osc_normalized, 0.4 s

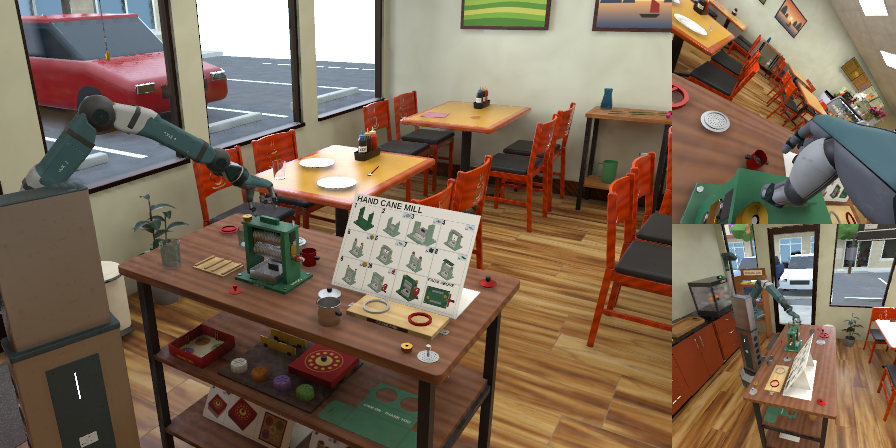R -38 -672 223, -2 -16 -99, -17 -97 16, 34, tips 14 14 125, 15 82 126, 6 43 74. Base. Camera -1637 271 878, 74 -57 -36, -62 -79 -2

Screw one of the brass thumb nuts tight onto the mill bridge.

[0.005, 0.052, 0.057, 0.030, -0.007, 0.003, 0.51, 0.000, 0.003, 0.000, 0.000, -0.024, 0.000, 0.000, 0.000, 0.000, 0.000, 0.000, 0.000]
